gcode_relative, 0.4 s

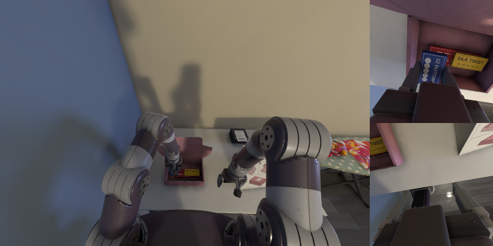R 290 -221 971, 0 0 -100, -1 -100 0, 94. L 412 74 881, 0 1 -100, 0 -100 -1, 49. Base. Camera 24 0 1651, 73 1 -69, 2 -100 0

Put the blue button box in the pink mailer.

T2 G91 G1 X8.3 Y-13.8 Z-47.9 A-0.3 B-0.1 C0.5 S42.8
